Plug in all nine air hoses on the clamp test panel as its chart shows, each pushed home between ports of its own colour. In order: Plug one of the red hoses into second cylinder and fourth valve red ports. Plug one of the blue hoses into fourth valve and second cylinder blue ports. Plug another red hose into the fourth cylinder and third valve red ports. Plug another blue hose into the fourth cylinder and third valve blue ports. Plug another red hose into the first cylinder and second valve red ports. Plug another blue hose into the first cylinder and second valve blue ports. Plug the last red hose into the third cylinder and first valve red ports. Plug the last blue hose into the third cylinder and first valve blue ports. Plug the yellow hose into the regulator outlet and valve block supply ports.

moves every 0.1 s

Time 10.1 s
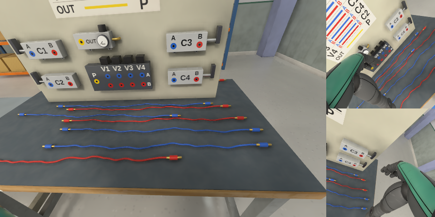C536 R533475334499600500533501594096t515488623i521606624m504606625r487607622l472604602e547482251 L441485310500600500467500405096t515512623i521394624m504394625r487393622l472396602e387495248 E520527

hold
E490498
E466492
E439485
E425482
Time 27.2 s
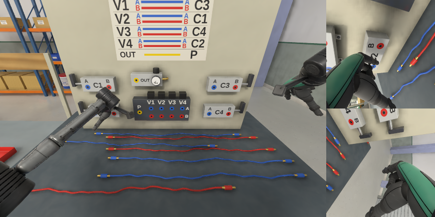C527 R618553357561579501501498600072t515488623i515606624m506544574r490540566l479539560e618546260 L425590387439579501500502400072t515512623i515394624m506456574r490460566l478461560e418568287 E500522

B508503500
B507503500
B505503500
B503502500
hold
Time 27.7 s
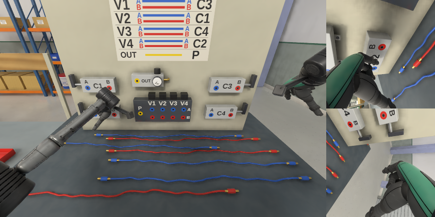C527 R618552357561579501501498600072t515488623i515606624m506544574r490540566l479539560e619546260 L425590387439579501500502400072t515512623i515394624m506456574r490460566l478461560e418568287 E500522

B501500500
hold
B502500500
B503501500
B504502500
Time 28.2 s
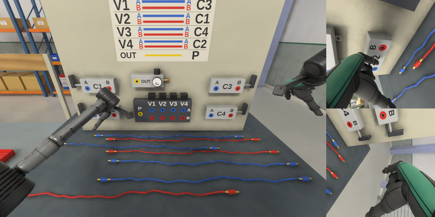C527 R618552357561579501501498600072t515488623i515606624m506544574r490540566l479539560e618546261 L425590387439579502500502400072t515512623i515394624m506456574r490460566l478461560e417568288 E500522

B504502500
B504502500
B504502500
B505502500
B505501500
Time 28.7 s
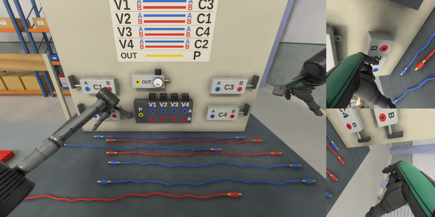C527 R618552357561579501501498600072t515488623i515606624m506544574r490540566l479539560e618546261 L425590387439579502500502400072t515512623i515394624m506456574r490460566l478461560e418568288 E500522

B504501500
B503501500
B503501500
hold
hold
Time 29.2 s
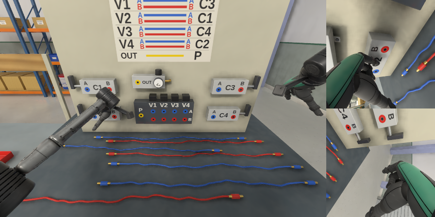C527 R618552357561579501501498600072t515488623i515606624m506544574r490540566l479539560e618546261 L425590387439579502500502400071t515512623i515395624m506456574r490460566l478461560e418568287 E500522

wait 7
Li500498499
hold
hold
hold
Li499498500
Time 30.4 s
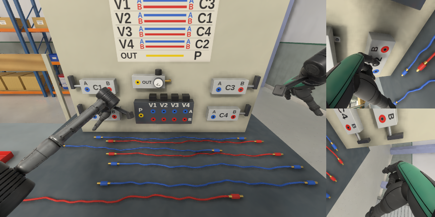C527 R618552357561579501501498600072t515488623i515606624m506544574r490540566l479539560e618546261 L425590387439579502500502400072t515512623i515395624m506456574r490460566l478461560e418568288 E500522

hold
hold
hold
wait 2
R501508508t500505501i500495501 L502503499t500495501i500505501
R503518517t500511501i500490501 L503507498t500489501i500511501
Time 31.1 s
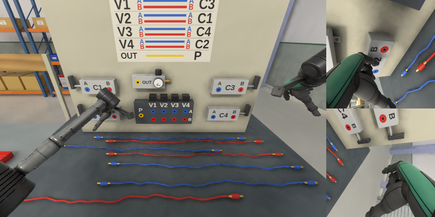C527 R618555359561579501501498600067t515491624i516602625m506544574r490540566l479539560e618547261 L425591387439579502500502400066t515509624i515399625m506456574r490460566l478461560e418568288 E500522

R504530521t500512501i500489501 L504511495t500488501i500512501
R505538522t500513500i500487500 L504513491t500487500i500508499
R505542522t500512500i500486500 L506514492t500488500i500509499
R505541523t500513500i500487500 L506514496t500487500i500512500
R505540526t500514500i500487500 L507512505t500487500i500513500
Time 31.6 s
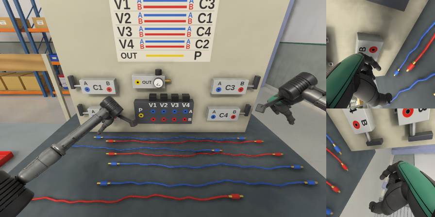C527 R620573370561579501501499600040t515509624i516583625m506544574r490540566l479539560e614553266 L428597384439579502500502400040t515491624i515415625m506456574r490460566l478461560e417572286 E500522

R505539529t500512500i500487500 L507510512t500489500i500513500
R505538530t500510500i500488500 L506510515t500490500i500512500
R505538529t500508500i500491500 L504512513t500491500i500511500
R504538527t500508500i500496500 L503515509t500491500i500505500
R503538525t500503500i499497500 L502516506t500501500
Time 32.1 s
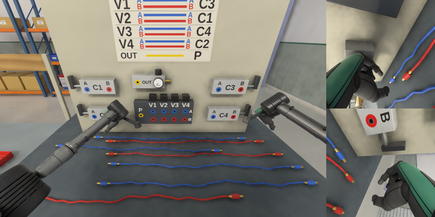C527 R623594385561580500501499600016t515524624i516567625m506544574r490540566l479539560e603559277 L430604390439579501500502400016t515476624i515432625m506457574r490460566l478461560e424571288 E500522

R502537519t500504500 L501516504t501492498i502511498m500500499r500499499l501500498
R502534513t500505499i500493499r500501499l500500499 L500515502t500499500i500502500m500500501r500499500l501500500
R502527507t500502500i500499500r500501500l500500499 L500511500t500494499i500505499m499500500l501500500
R501518504l500501500 L500507500t501486496i502512496m500500498r500500498l500500498
R500509501l500500501 L500503500t500499500i499500500m500499500r500501500l499500500
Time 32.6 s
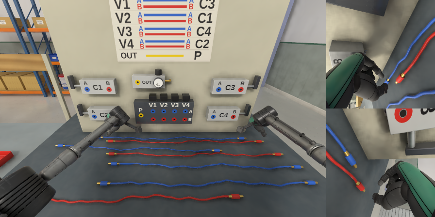C527 R624610391561580500501499600011t515528624i515564625m506544574r490541566l479539559e594563283 L430610392439579501500502400005t516468623i516440624m506457574r490459565l479461559e427572288 E500522

Lt500504501i499494501m500500501r500500501l500500501
Lt499508503i498490503l500500501
hold
hold
hold
R502510500 L499510500
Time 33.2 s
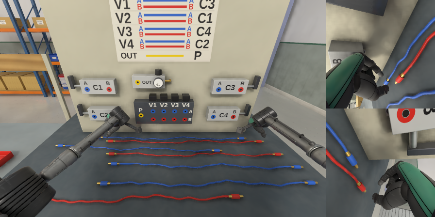C527 R624611392561579501501498600011t515528624i515565625m506544574r490541566l479539560e594563283 L430611392439580502500502400011t515472625i515435626m506456575r490459566l478461559e427573288 E500522

R503521500 L497521501500501501500
R502528500500499500500 L498529501
R501528501 L499529500
R501521500 L500522499
R499512500 L500511499
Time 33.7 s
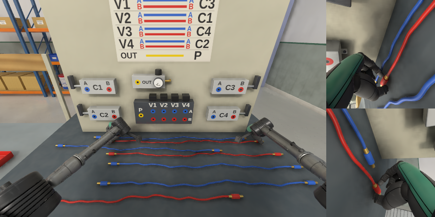C527 R625624392561580501500498600011t514528624i515565625m506544574r490541566l479539560e588567285 L430623392439579502499502400011t514472625i515435626m506456575r490459566l478461559e429576288 E500522

L500506499i500499500
R500504500
Lt502501500
Rt502499500 Lt503501500
Rt502503500i500497500 Lt502497500i500503500
R500503500t502505500i501495500 L500505500t502495500i501505500
R500503499 L500504499i501506500
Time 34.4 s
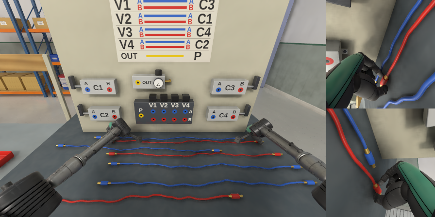C527 R625624392561579502500498600010t514530624i515565626m506544574r490541566l479539560e588567286 L430623393438579503499503400010t513471625i515435626m506456575r490459566l478461559e430576288 E500522

Rt501505500i501493500 L500504499t502494500i501507500
Rt501504500i501493499 Lt501495500i501508499
Rt501504500i501492499 L500504499499500499500t501495500i501510499
Rt501504500i501491499 Lt501495500i502510499
Rt501504499i501493498l500500499 Lt501495498i501509497
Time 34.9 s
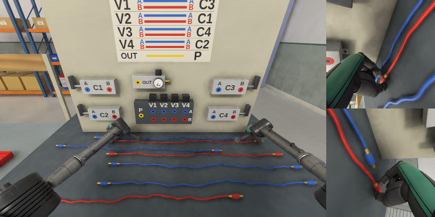C527 R625623392561579502500497600003t514534625i515562627m506544574r490541566l479539560e589567285 L430623393439579503499503400002t514465625i515438627m506457574r490459566l478461559e429576288 E500522

Rt502514495i503483494m500500498r500500498l500500498 Lt502485495i503519493m500500497r500500497l501500498
Rt503523490i505474488m500500497r500500497l501500497 Lt503476490i505528488
Rt504526489i506472487m500500497 Lt504474488i506530486m500500497r500500497l501500497
Rt504529486i506468484m500500497r500500497l501501497 Lt505470486i507533483m500500497r500500497
R500502499t505533483i508465480m500500497r500500497 L500504499t505467483i508537480m500500497r500500497l501500498
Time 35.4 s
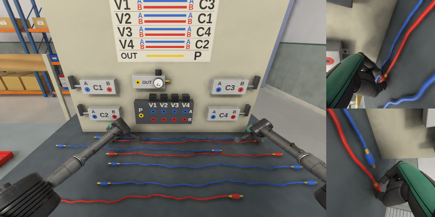C527 R625624392561579502500497600000t515537624i515560626m506544571r490541563l479539557e589567285 L430623393439579503499503400000t515463624i515440626m506456571r490460563l479461556e429576288 E500522

R500501499i508464480m500500497l501501498 L500502499t505466482i508538478m500500497r500500497l501499498
R500500499t505533483m500500497r500500497l500500498 L500501499m500500497r500500497l500500498
R500498499m500500497l500500498e504496499 L500499499m500500497l500500498
R499494497 L500496497500501500500i508538479m500500497r500499497l500500498
R498488495t505531484i507467482m500500497r500501497l500501498 L500492495500502500500t505469484i507535481m500500497l500499498
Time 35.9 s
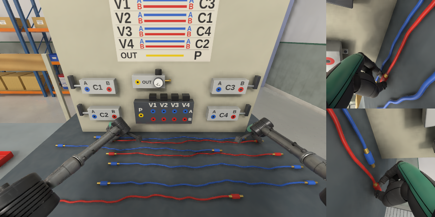C527 R624622391561579502500498600000t515537624i516559626m506544567r490540559l479540553e591566283 L430622392439579503498502400000t514463624i516440626m506456567r490460559l479460553e428576287 E500522

R493479491500496500500t503523490i505474488m500500497l500501498 L499489495499507500500t503476489i505528487m500500497r500499497l500499498
R488471487500491500500t502515494i503481493r500501497l500501498 L499486495499512500500t502484494i503520492m500500497l500499498
R482469485499486500500t502517494i503480492m500501497r500501498 L500485493499515499500t502484494r499499498e471500489
R477471484499482501500t503521491i504477490m500501498l500501499 L500484492499517499500m500499498l500499499
R472476485499481501500t503525489i505474488r499502499 L500484492499518499500t503479492i504523491m500499499r499498500
